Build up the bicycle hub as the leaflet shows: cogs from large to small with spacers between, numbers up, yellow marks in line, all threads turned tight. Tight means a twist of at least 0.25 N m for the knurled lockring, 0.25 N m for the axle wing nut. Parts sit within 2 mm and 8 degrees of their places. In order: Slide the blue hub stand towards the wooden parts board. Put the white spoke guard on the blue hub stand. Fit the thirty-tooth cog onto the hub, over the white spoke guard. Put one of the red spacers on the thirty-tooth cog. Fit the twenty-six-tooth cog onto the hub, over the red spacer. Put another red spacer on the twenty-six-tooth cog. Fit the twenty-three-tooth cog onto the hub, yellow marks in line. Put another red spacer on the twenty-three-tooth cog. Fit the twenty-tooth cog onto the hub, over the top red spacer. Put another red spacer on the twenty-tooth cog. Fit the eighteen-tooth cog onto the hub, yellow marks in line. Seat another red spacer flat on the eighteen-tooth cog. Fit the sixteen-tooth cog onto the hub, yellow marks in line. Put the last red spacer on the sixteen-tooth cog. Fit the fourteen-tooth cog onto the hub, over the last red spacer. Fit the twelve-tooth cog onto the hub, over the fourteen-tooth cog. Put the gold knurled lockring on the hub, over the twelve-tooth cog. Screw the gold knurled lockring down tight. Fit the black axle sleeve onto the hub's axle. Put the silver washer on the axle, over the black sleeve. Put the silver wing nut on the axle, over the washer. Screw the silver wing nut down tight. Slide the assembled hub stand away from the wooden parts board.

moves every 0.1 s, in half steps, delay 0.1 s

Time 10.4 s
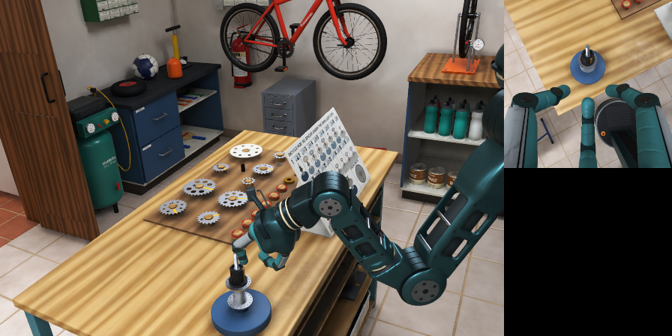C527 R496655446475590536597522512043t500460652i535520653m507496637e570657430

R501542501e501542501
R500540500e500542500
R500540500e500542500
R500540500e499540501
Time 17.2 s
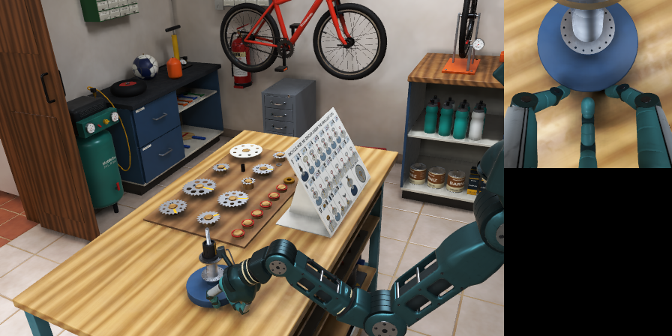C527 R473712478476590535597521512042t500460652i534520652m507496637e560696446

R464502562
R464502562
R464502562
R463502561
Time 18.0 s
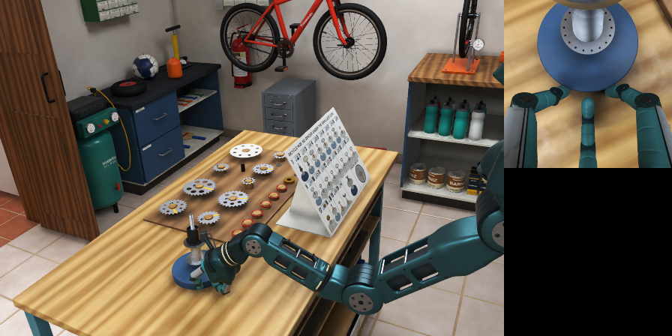C527 R461712496476590535597521512042t500460652i534520652m507496637e550685456

R466502558
R469502555
R471502554
R474502548
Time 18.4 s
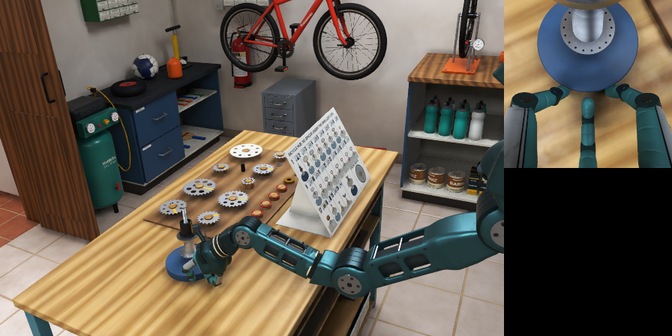C527 R455712504476590535597521512042t500460652i534520652m507496637e545677461

R477502543
R481502539
R484502533
R487502531
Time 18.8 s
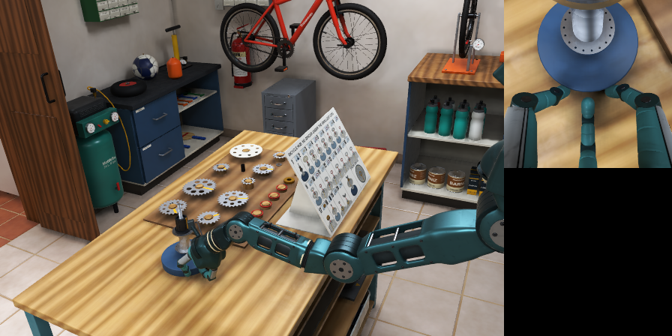C527 R451712510476590535597521512042t500460652i534520652m507496637e542669465

R489502526
hold
hold
R496502517
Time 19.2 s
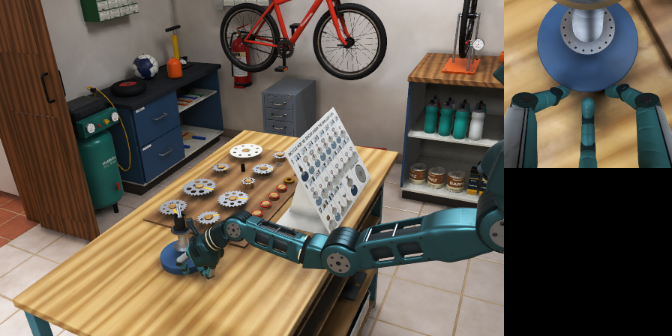C527 R450712511476590535597521512042t500460652i534520652m507496637e541667466

R501502510
R507500499
R516496488
R527490467
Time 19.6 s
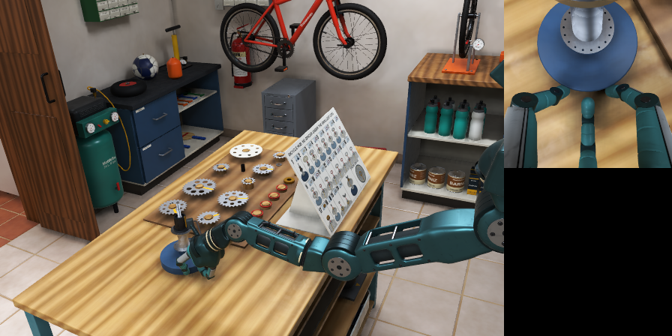C527 R451712511475590536597522512043t500459652i534520653m507496637e542670465

R535482449
R543476431
R550472422
R556470416
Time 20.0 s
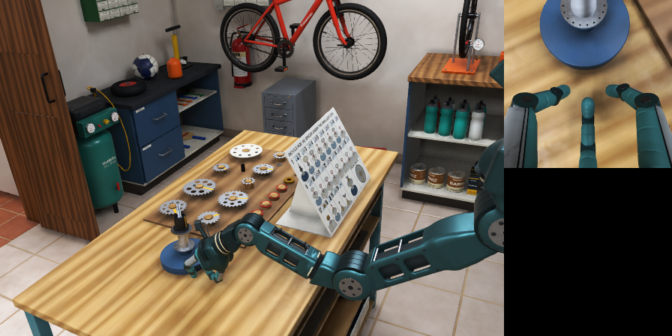C527 R458708501475590536597522512043t500460652i535520653m507496637e548681459

R559468414
R562468414
R561468412
R561468412
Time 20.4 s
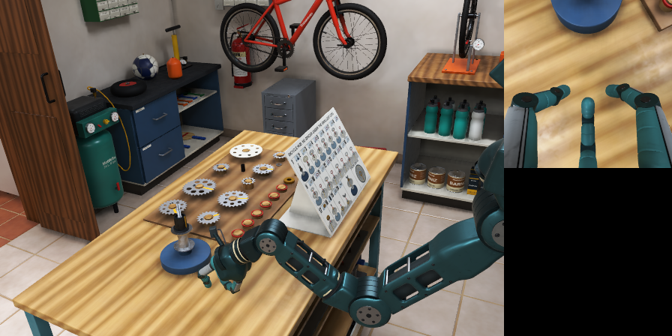C527 R471702483474590536597523512043t500460652i535520653m507496637e555691449

R561470412
R559472414
R556474416
R550478425
